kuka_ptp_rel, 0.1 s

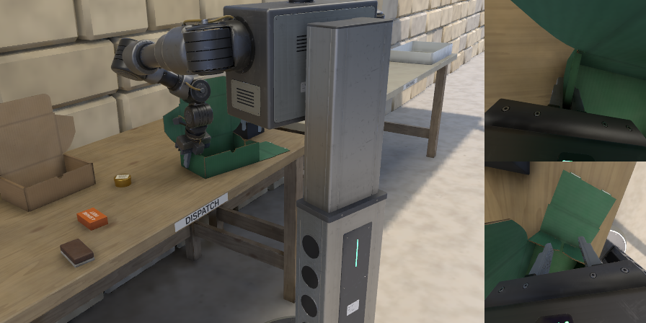R joints 95 20 -119 106 -64 -8 45, 491 -170 105, 8 -4 -100, -77 -64 -4, 50. L joints 82 8 -122 100 -60 -37 3, 508 94 25, 40 1 -92, 4 -100 0, 9. Torso joints 797. Base. Camera -861 831 645, 76 -53 -37, -58 -81 -3

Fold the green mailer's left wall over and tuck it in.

R: PTP_REL {A1 0.47, A2 2.88, A3 -1.68, A4 0.90, A5 2.02, A6 -1.17, A7 -10.05}
R: GRIP(47.8)
L: PTP_REL {A1 0.08, A2 -0.02, A3 0.07, A4 0.04, A5 -0.10, A6 0.09, A7 0.06}
L: GRIP(0.3)
SET_torso({t1 -1.4})
